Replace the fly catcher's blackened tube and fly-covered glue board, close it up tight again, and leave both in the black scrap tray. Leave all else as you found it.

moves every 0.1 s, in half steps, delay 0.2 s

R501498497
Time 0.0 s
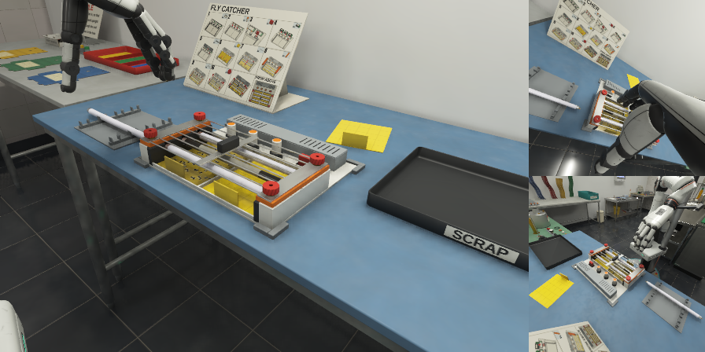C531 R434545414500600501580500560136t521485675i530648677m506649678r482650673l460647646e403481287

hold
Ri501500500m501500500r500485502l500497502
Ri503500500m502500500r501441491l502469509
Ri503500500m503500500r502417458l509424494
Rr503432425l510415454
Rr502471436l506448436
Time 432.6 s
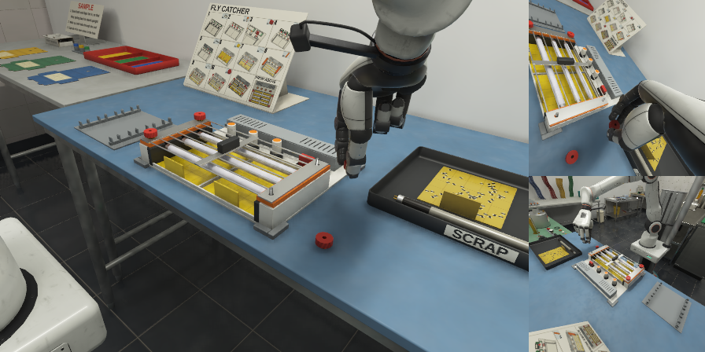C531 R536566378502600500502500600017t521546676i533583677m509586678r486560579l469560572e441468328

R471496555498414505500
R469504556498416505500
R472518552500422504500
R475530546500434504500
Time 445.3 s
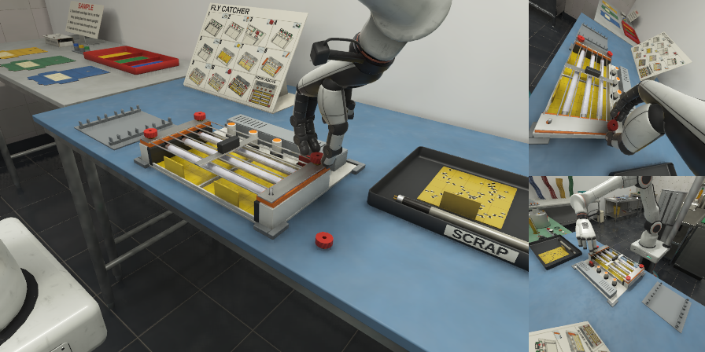C531 R527574398503600500450501587035t521538676i534594678m509595678r486557594l470556585e454476339

R500502500496460505500
R497502499495480503500
hold
hold
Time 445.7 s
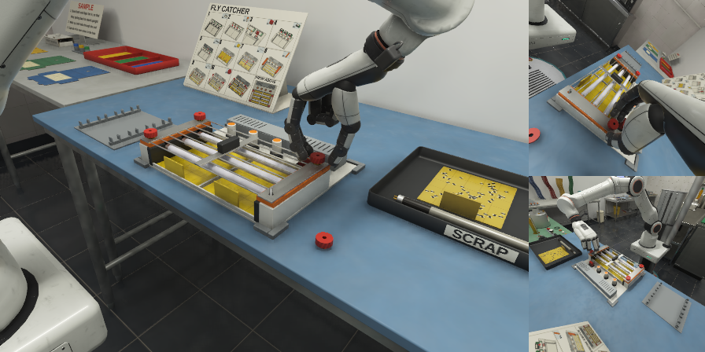C531 R527575398501600501415501553035t521538676i534594678m509595678r486557594l470556585e464486346

hold
R499498498t500504500i500497500m500495500
Rt500510500i500491500m500490500
Rt500502500i499500500m499500500
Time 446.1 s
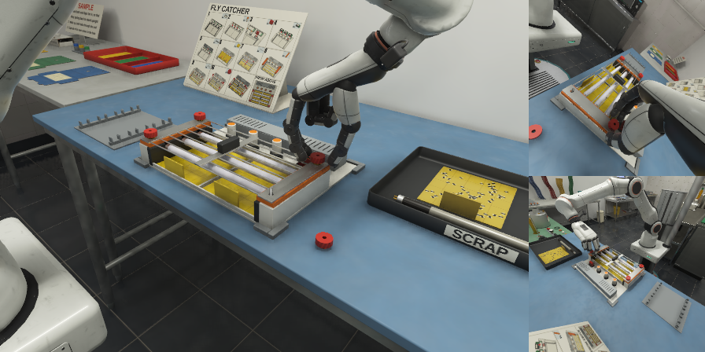C531 R527575398501600500414501551035t521538676i534594678m509595678r486557594l470556585e465487347

Rt501506499i499498500m499498499r500501497l500500498
Rt500502500i500497500m500496500r500501500l500499500
Ri501496500m500496500r500500501l500500501
Rt500497500i500496500m500497500
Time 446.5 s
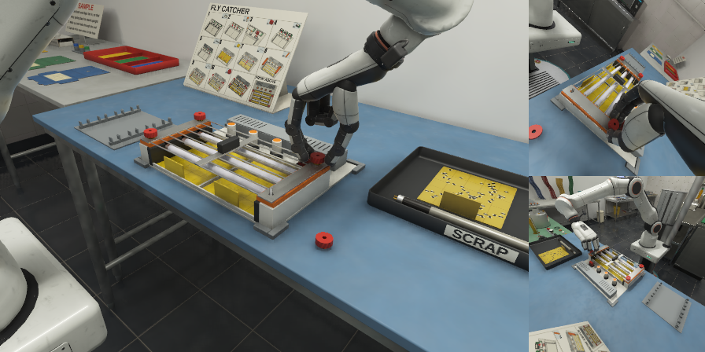C531 R527575398501600499414501551024t521545676i533590678m509589677r486557592l470556584e465487347

Rt500503499i500499499m500500499r500500499l501500500
Rt501510498i499497499m500497499r500500496l501500496
Rt501510498i499497499m500497499
R499498498500508500500i499496499r500500496l501501496
R497498499500524500500t501509498i499494499m500495499r500500496l501501496
